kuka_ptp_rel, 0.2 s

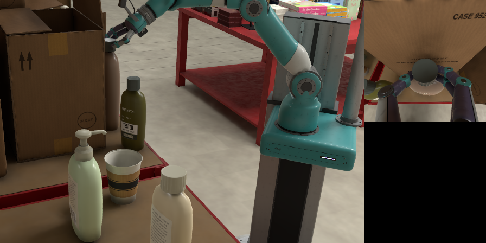R joints 76 33 63 28 49 25, 302 -565 268, 59 -57 -58, -69 -72 1, 36, tips 0 -26 121, 10 25 123, -10 24 122. Torso joints 564. Camera 1625 74 674, -87 -26 -41, -31 95 5

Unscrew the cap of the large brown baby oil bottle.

PTP_REL {A1 2.57, A2 5.87, A3 -10.95, A4 -1.22, A5 14.28, A6 -10.04}
GRIP(20.9)
